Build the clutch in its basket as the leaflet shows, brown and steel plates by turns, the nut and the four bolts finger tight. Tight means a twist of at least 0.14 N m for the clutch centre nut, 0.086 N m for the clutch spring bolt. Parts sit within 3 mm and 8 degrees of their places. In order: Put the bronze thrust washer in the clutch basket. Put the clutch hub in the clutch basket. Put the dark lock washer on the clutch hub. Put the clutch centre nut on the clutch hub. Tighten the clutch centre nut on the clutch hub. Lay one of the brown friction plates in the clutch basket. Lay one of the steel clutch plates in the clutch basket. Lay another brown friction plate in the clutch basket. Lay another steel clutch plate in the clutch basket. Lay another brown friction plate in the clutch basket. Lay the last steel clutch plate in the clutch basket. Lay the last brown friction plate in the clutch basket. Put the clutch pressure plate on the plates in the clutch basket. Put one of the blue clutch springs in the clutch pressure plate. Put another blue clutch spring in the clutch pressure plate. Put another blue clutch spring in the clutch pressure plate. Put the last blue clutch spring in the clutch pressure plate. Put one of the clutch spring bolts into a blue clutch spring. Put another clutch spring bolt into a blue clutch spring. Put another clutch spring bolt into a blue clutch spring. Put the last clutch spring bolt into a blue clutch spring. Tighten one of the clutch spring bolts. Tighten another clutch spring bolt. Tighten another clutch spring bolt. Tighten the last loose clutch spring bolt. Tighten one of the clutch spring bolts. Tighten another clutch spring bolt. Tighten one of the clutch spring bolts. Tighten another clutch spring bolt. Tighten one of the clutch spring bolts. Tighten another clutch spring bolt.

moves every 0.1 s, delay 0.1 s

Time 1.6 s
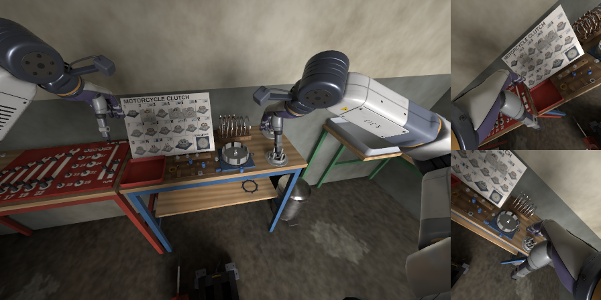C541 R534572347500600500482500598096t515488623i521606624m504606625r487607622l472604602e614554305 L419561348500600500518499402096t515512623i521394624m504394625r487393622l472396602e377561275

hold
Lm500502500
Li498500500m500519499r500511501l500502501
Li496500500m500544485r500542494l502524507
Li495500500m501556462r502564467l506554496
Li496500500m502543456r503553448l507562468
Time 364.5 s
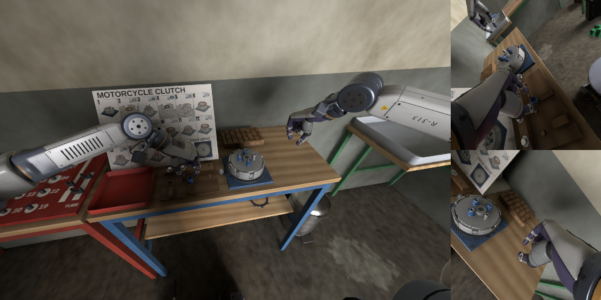C541 R560583361500600500449500586009t515529624i515564625m506544574r490540566l479539560e630541281 L469604339500600500402500482015t515475624i515432626m507457574r490460566l479461560e384561283

L500511499
L500510500
L500509500
L500506500
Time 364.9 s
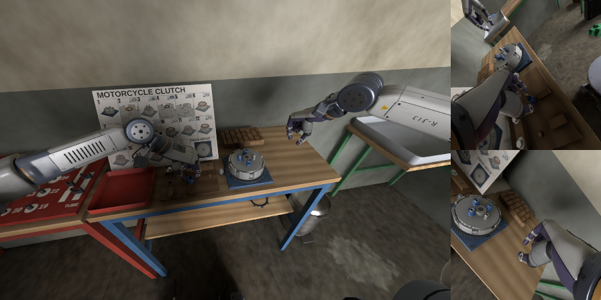C541 R560583361500600500449500586009t515529624i515564625m506544574r490540566l479539560e630541281 L469608339500600500402500483015t515475624i515432626m507457574r490460566l479461560e384562283

L500504500
hold
hold
hold
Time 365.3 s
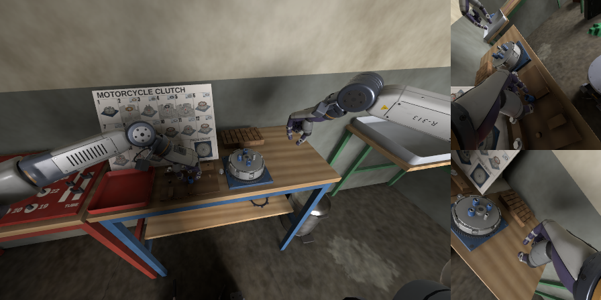C541 R560583361500600500449500586009t515529624i515564625m506544574r490540566l479539560e630541281 L469610339500600500402500482015t515475624i515432626m507457574r490460566l479461560e384563283

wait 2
Lt500495500i500506500
hold
Li500506500
Lt500496500i501506500
Lt500497500i501506500
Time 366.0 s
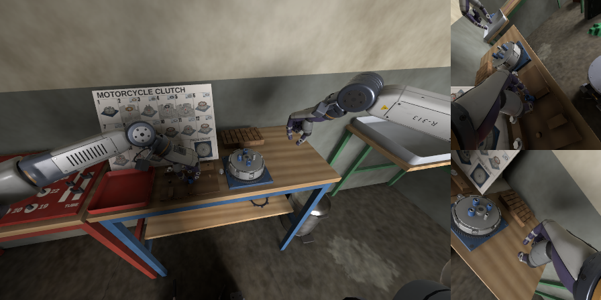C541 R560583361500600500449500586009t515529624i515564625m506544574r490540566l479539560e630541281 L469610339500600500402500482008t515470624i515438626m507457574r490460566l479461560e384563283

Lt500496500i501506500
Lt500497499i500504498
Lt500493498i501508497m500500498r500500498l500500498
Lt500491497i501509496m500500497r500500497
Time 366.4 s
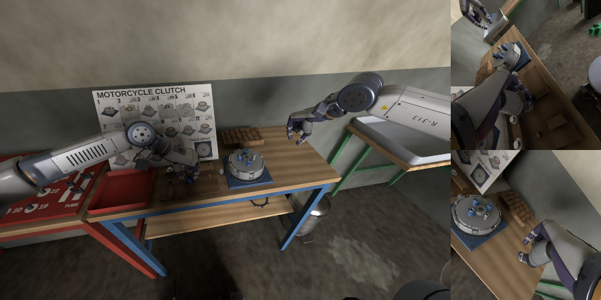C541 R560583361500600500449500586009t515529624i515564625m506544574r490540566l479539560e630541281 L469610339500600500402500482006t515469624i516441626m507456574r490460565l479461559e384563283

Lt500490497l501500497
Lm500500497r500500497
Lt501494499i501506499m500500497r500500497l501499497
Lt501496499i500504499m500500497
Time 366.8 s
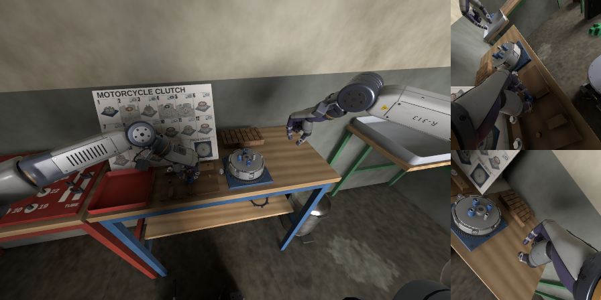C541 R560583361500600500449500586009t515529624i515564625m506544574r490540566l479539560e630541281 L469610339500600500402500482005t515468624i516441625m507456570r490460562l479461556e384563283

Lt501497499i501504499l500500499
Lt500499499i500501499m500500501r500500501l500501501
Lt500501500i500499500m500500502
Lt500502500i500497500
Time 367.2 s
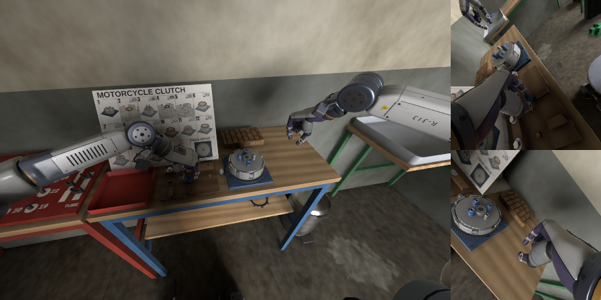C541 R560583361500600500449500586009t515529624i515564625m506544574r490540566l479539560e630541281 L469610339500600500402500482006t515470624i516441625m507456569r490460561l479461556e384563283

Lt500503500i500497500
hold
Lt500501500i499497500m500500501r500500502l500500501
Li499497500m500500502l500500502
Lr500500502
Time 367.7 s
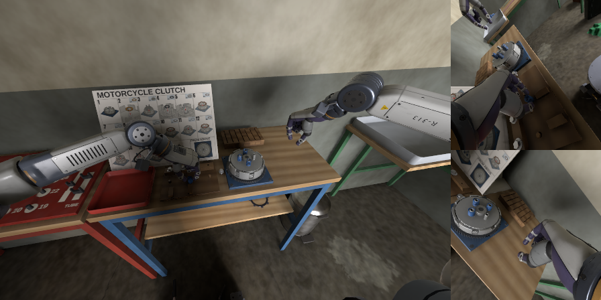C541 R560583361500600500449500586009t515529624i515564625m506544574r490540566l479539560e630541281 L469610339500600500402500482011t515472624i515437625m507456571r490460563l479461557e384563283

Lm499500502r500500502l500500502
Lm499500502r500500502
L500500501r500500502
L499500502
L499500502
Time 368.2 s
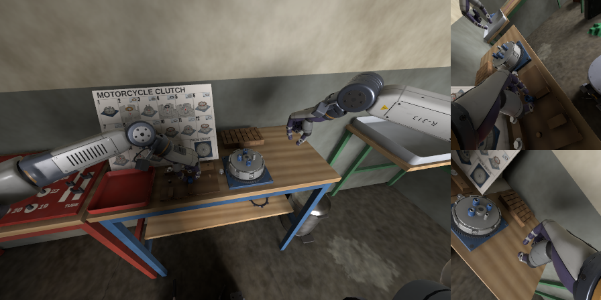C541 R560583361500600500449500586009t515529624i515564625m506544574r490540566l479539560e630541281 L469610339500600500402500482012t515472624i515435625m506456574r490460566l478461559e384563283

L500500502
Ll500500501
hold
hold
Lt500496500i501505500
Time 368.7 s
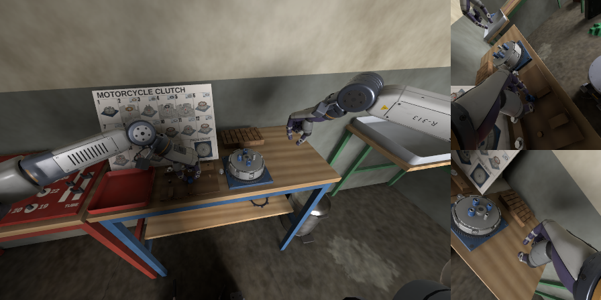C541 R560583361500600500449500586009t515529624i515564625m506544574r490540566l479539560e630541281 L469610340500600500402500482012t515472624i515435625m506456574r490460566l478461560e384563283

hold
Lt500496500i500506500
Lt500496500i500505500
Lt500499500i500502500
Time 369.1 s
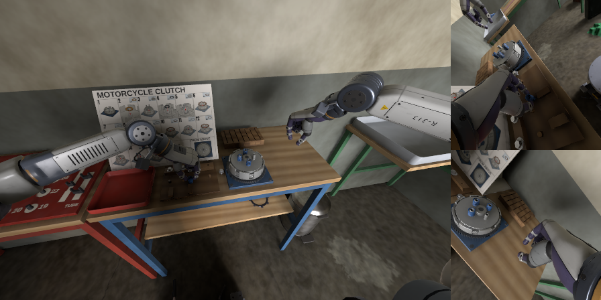C541 R560583361500600500449500586009t515529624i515564625m506544574r490540566l479539560e630541281 L469610340500600500402500482006t515469624i515439626m506456574r490460566l478461560e384563283

Lt501495499i501505498m500500499r500500499l501500499
Lt501496499m500500497r500500497l501500497
Lt501494498i501507498
Li501506499m500500497r500500497
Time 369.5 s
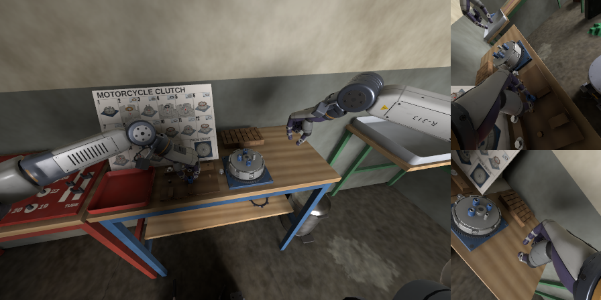C541 R560583361500600500449500586009t515529624i515564625m506544574r490540566l479539560e630541281 L469610340500600500402500482005t515468624i516441625m506456572r490460564l479461558e384563283

Lt500493499m500500497r500500497l500500498
Lm500500497
Lt500495499i501505499
Lt500498499i500501499m500500501r500500501l500500501
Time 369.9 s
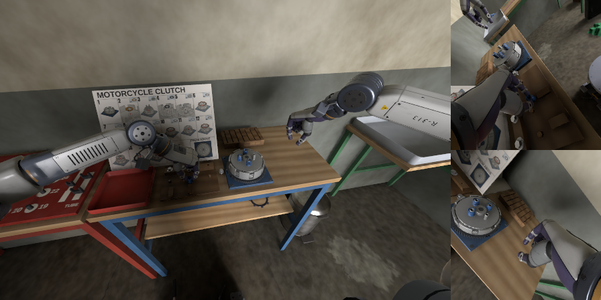C541 R560583361500600500449500586009t515529624i515564625m506544574r490540566l479539560e630541281 L469610340500600500402500482005t515468625i516441626m506456569r490460561l479461556e384563283

Lt501501500i500499500m500500502
Lt500503500i499497500
Lt500504500i499496500
hold
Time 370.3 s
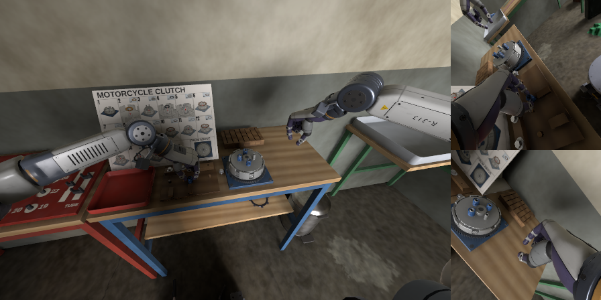C541 R560583361500600500449500586009t515529624i515564625m506544574r490540566l479539560e630541281 L469610340500600500402500482009t515471625i516439626m506456570r490460562l479461557e384563283

Lt500501500i499495500m500500501r500500501l500500501
Li500497500m500500502r500500502l500500502
hold
Lm500500502r500500502
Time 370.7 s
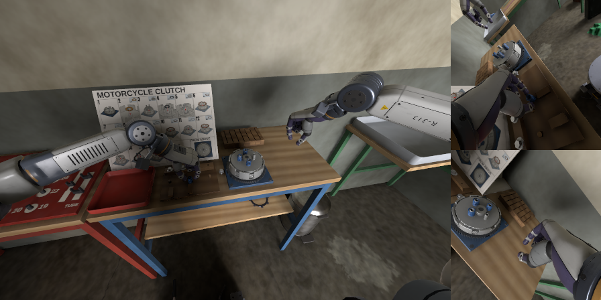C541 R560583361500600500449500586009t515529624i515564625m506544574r490540566l479539560e630541281 L469610340500600500402500482012t515472625i515435626m506456573r490460565l478461559e384563283

Lr500500502l501500501
hold
Lm500501501
hold
L500500499
hold
L500500499
hold
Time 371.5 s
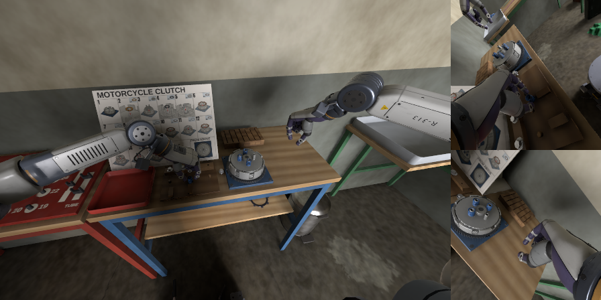C541 R560583361500600500449500586009t515529624i515564625m506544574r490540566l479539560e630541281 L469610339500600500402500482011t515472625i515435626m506457574r491460566l479461559e384563283

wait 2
Lt500494500i500506500
hold
Li500507500
Lt500499499
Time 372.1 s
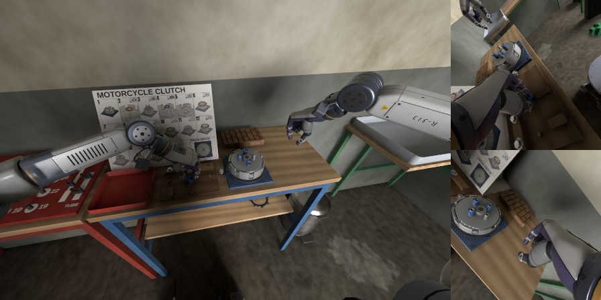C541 R560583361500600500449500586009t515529624i515564625m506544574r490540566l479539560e630541281 L469610339500600500402500482005t515468625i515438626m506457574r491460566l479461559e384563283

Lt500495498i501507498m500500499r500500499
Lt501491497i502509496m500500497r500500497l500500498
Li501508497
Lt501490498m500500497r500500497l501500497
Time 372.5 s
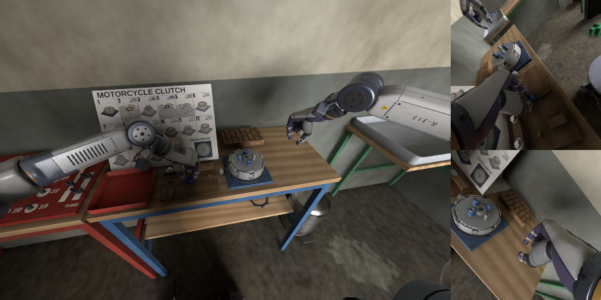C541 R560583361500600500449500586009t515529624i515564625m506544574r490540566l479539560e630541281 L469610339500600500402500482004t515468624i516441625m506457572r491460564l479461558e384563283

Li501508498m500500497r500500497
Lm500500497l501500497
Li502510497m500500497r500500497
Lt500493498i501507498
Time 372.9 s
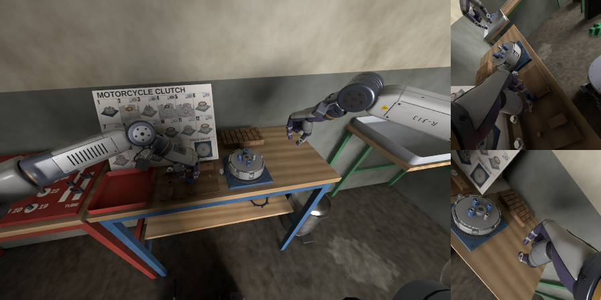C541 R560583361500600500449500586009t515529624i515564625m506544574r490540566l479539560e630541281 L469610339500600500402500482004t515467624i516440626m506456569r491460561l480461555e384563283

Lt500498499i500502499m500500501r500500501l500500501
Lt500501500i499499500
Lt500503500i499497500
Lt500505500i499495500
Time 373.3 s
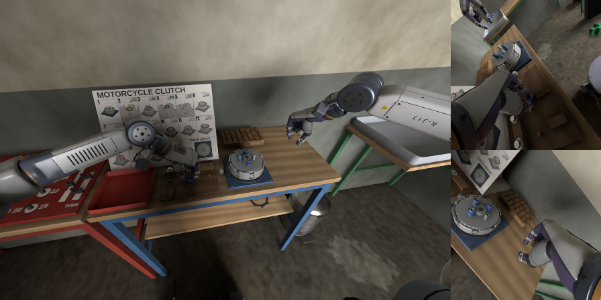C541 R560583361500600500449500586009t515529624i515564625m506544574r490540566l479539560e630541281 L469610339500600500402500482006t515468624i515439626m507456569r491460561l479461555e384563283

Lt500506500i499493500m500500502r500500502l500500502
Lt500503500i500496500r499500503
Lm500501503r499499503
Lm500500502r500500502l500500502
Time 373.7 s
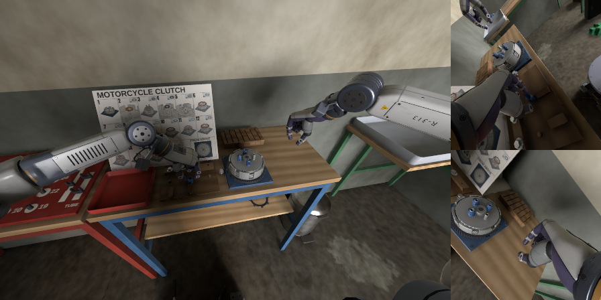C541 R560583361500600500449500586009t515529624i515564625m506544574r490540566l479539560e630541281 L469610339500600500402500482013t515473624i515433626m507456572r490460564l479461557e384563283

Lm500500502r500500502
Ll500500502
hold
Lm500500501
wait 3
L500500499
L500500498
L500500498
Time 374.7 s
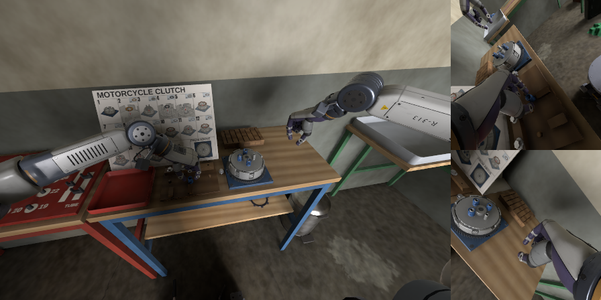C541 R560583361500600500449500586009t515529624i515564625m506544574r490540566l479539560e630541281 L469610339500600500402500482013t515473625i515433626m507457574r490460566l479461560e384563283

L500500498
hold
hold
hold
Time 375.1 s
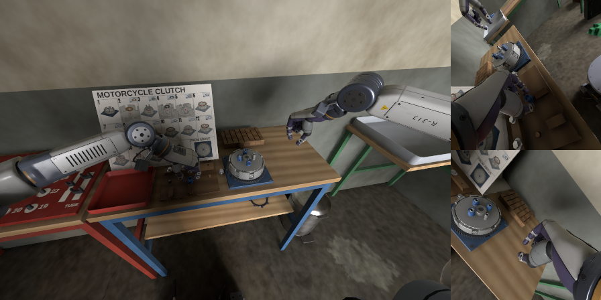C541 R560583361500600500449500586009t515529624i515564625m506544574r490540566l479539560e630541281 L469610338500600500402500482013t515473625i515433626m507457574r490460566l479461560e383563283

Lt500494500i500506500
hold
Li500507500
Lt500495500i501507500
Lt501497499i501505499
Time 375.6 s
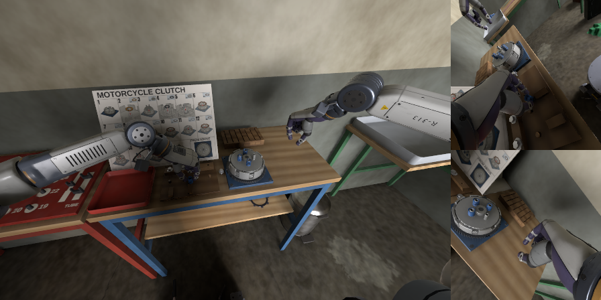C541 R560583361500600500449500586009t515529624i515564625m506544574r490540566l479539560e630541281 L469610338500600500402500482006t515468625i515439626m507457574r490460566l479461560e383563283

Lt501493498i501508497m500500498r500499498l500500498
L500501500t501492497i501508496m500500497r500500497l501500497
Lt500489497i501509497
Lt500491498i501507498m500500497r500500497l501499497
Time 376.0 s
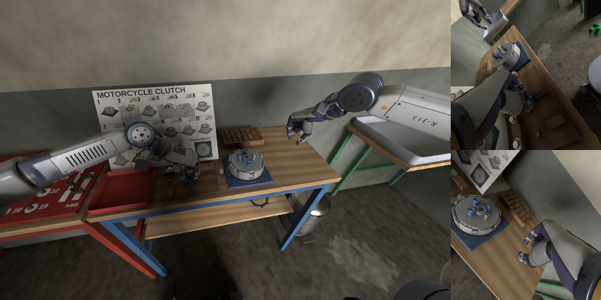C541 R560583361500600500449500586009t515529624i515564625m506544574r490540566l479539560e630541281 L469610338500600500402500482004t515468624i516441625m507456572r490460564l479461558e383563283

Lt501494499i501505499m500500497r500500497
Li501506499m500500497
L500499500m500500497r500499498l500500499
L500497500
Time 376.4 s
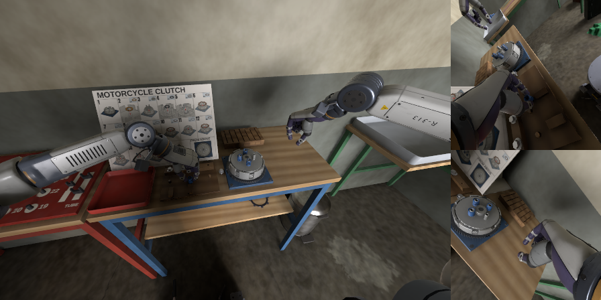C541 R560583361500600500449500586009t515529624i515564625m506544574r490540566l479539560e630541281 L469610338500600500402500482004t515467625i516440626m507456568r490460561l479460555e383563283

L501493500
L502487500
L504481501500499500500
L512473504500496500500
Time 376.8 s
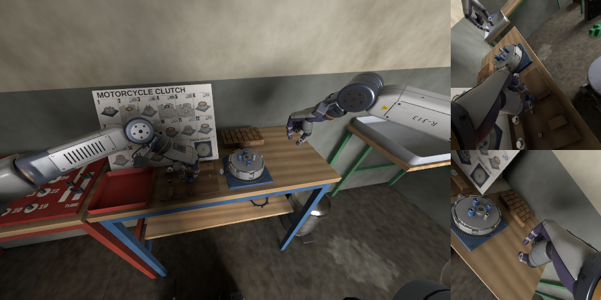C541 R560583361500600500449500586009t515529624i515564625m506544574r490540566l479539560e630541281 L469606338500600500402500482005t515468625i516440626m507456567r490459560l479460555e384562283

L521466506500493500500e511478512
L529462508500489500500e516474515
L535464510500484500500e521472517
L538475511500478500500e524472517
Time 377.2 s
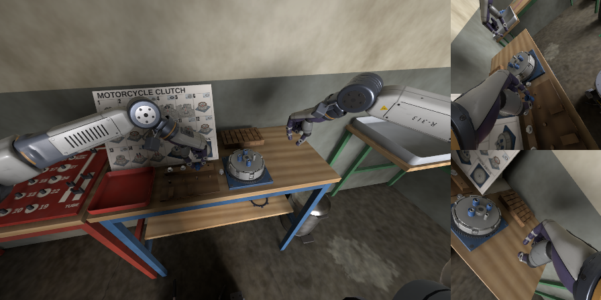C541 R560584361500600500449500586009t515529624i515564625m506544574r490540566l479539560e630541281 L479592341500600500405500470005t515468625i516440626m507456567r490459560l479460555e388555287

L539486512500473500500
L540494512500469499500t500493498i501507498m500500501
L540499511500467499500t500492498
L540501511500467500500i501508498m500500499l500499499
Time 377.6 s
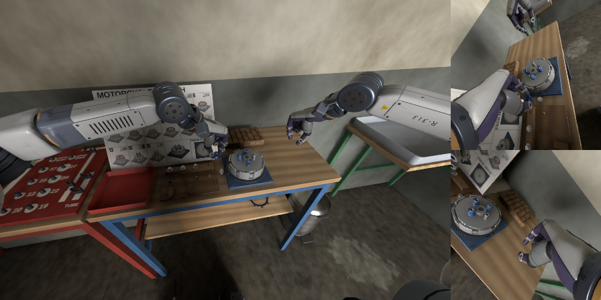C541 R560583361500600500449500586009t515529624i515564625m506544574r490540566l479539560e630541281 L497586347500600499428500430004t515467625i516440626m507456568r490459560l479460555e403541297

L540500512501467500500t501491498i501509497r499499498
L543500513501468500500t501490497i501510496m500500497l500499498
L545501513500470500500i502511496m500500497r500499498l500499498e562485514
L546502513500475500500i502510497r500499498l500499498e564494512
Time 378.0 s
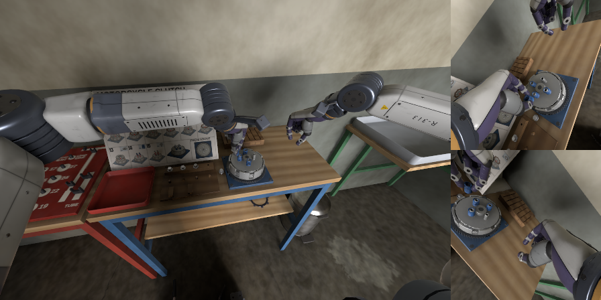C541 R560583361501600500449500586009t515529624i515564625m506544574r490540566l479539560e630541281 L512586352500600500461500408004t515467625i516441626m507456566r490458558l478459553e419536302

L543504513501481500500m500499498r500499498e557509510
L528508508500489500500e537515507
L511511503
L500507501t502492498i501509497
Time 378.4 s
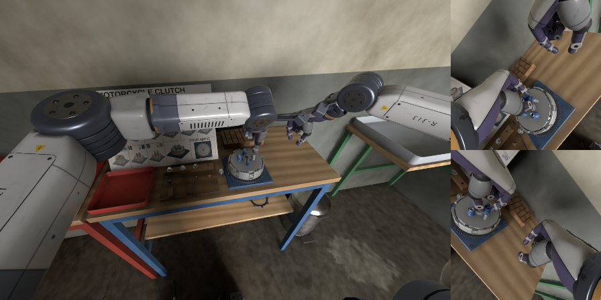C541 R560584361500600500449500586009t515529624i515564625m506544574r490540566l479539560e630541281 L526589356500600500484500401004t515467624i516441626m507455564r490457556l478458552e441537307

L499503500501500500500t501494499i500506498m500500501r500500501
Lt501495499m500501502r500501502l501501502
Lm499501503r500501503
Lt501493498m499501503l501501502
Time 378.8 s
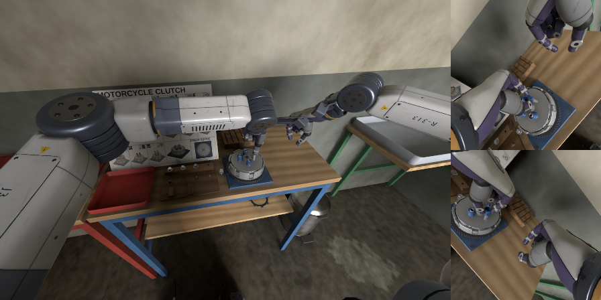C541 R560583361500600500449500586009t515529624i515564625m506544574r490540566l479539560e630541281 L527590356500600500484500401005t515468625i516440626m507456565r490458558l478459552e442538307

hold
hold
hold
L500502500501500500500e498507501
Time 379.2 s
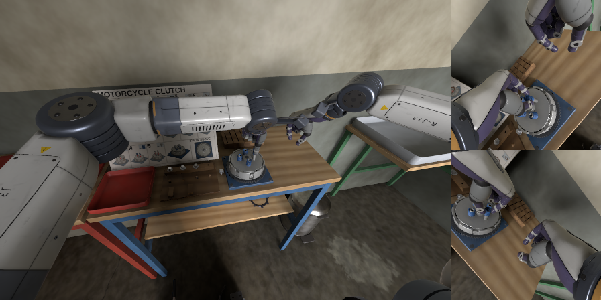C541 R560583361500600500449500586009t515529624i515564625m506544574r490540566l479539560e630541281 L527590356500600500484500401004t515467625i515440626m506456567r490458559l479459554e442538307

L500503501502500499500e497511502
L500504501e498511502
Le498507501
L500502500
